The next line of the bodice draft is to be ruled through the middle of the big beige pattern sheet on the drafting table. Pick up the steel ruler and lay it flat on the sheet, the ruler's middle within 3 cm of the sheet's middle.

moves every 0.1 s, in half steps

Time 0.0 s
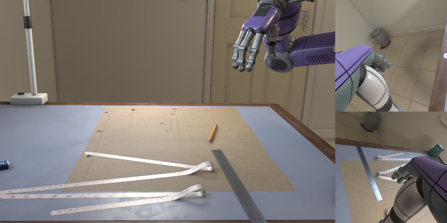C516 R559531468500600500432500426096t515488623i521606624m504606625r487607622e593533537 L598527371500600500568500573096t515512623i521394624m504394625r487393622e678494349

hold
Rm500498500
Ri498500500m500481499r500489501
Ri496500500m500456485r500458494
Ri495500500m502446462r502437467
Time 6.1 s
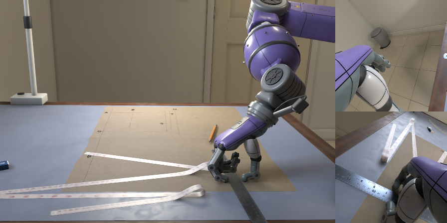C516 R539585416504598479401501489011t517529606i517567607m506543574r490540566e568503497 L598527371500600500568500573096t515512623i521394624m504394625r487393622e678494349

Rt501509496i502490496r500500497
Rt501510496i502489496m500500497r500500497
Rm500500497r500500497
R500500500t500511496m500500497r500500497
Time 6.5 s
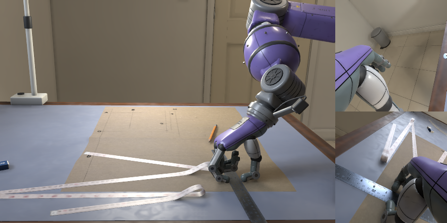C516 R539585416504598479401501489010t518529606i518566607m506544570r490540562e568503497 L598527371500600500568500573096t515512623i521394624m504394625r487393622e678494349

R500496500t501511495m500500497r500500497
R500488500t501512495i502488495m500500497r500501497
R500476500
R500466500m500500497r500501498
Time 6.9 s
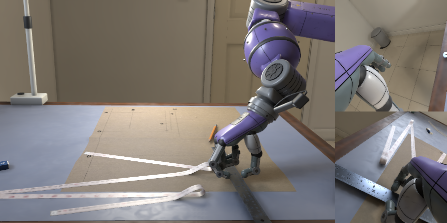C516 R539581416504598479401501489010t518530607i518566608m506544566r490541558e568502498 L598527371500600500568500573096t515512623i521394624m504394625r487393622e678494349

R500460500
R500466500m500501497r500501498
R500482500
hold
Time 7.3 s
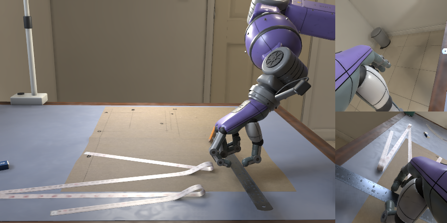C516 R539576416504598479401501489011t518529607i518566608m506545563r490542556e569500499 L598527371500600500568500573096t515512623i521394624m504394625r487393622e678494349

hold
R492496517
R483492536500496500500
R472490556500494500500
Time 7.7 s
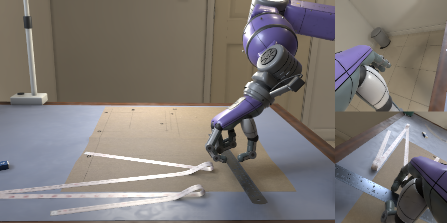C516 R537575421504598479401501487011t518529607i518566608m506545563r490542556e570501504 L598527371500600500568500573096t515512623i521394624m504394625r487393622e678494349

R465490568500492500500
R460490581500492500500
R457490591500492500500
R453492594500490500500
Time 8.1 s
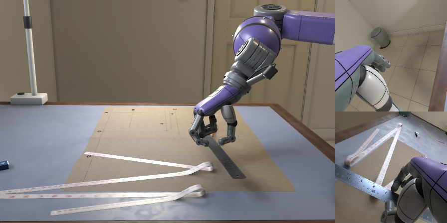C516 R529573439505598479402501481011t518529607i518566608m506545563r490542556e577509521 L598527371500600500568500573096t515512623i521394624m504394625r487393622e678494349

R451496594500490500500
R453498594500490500500
R454500596502490501500e539552543
R453500594502490501500e537538536
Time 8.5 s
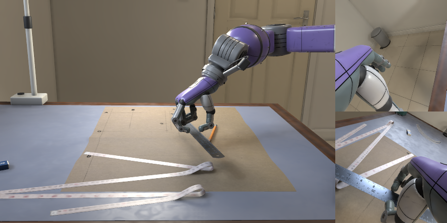C516 R520572458506598480403501474011t518529607i518565608m506545563r490542556e586522533 L598527371500600500568500573096t515512623i521394624m504394625r487393622e678494349

R454506596501490502500e530532527
R456512589500492500500
R460522581
R469532560
